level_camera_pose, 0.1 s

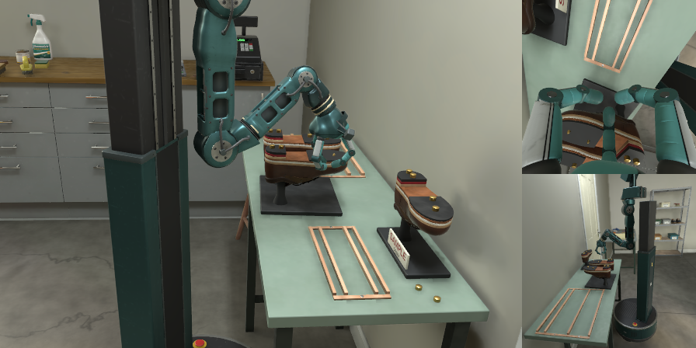R 189 470 1183, 5 100 2, -100 4 9, 20, tips 0 -19 137, 16 9 137, -16 9 136. Base. Camera 657, 1 39 92, 100 -3 0
R547617546505600502400504509020t500500500i500500500m500500500 B500500500

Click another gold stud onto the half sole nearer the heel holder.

R553621534506600502402505520021i501501501
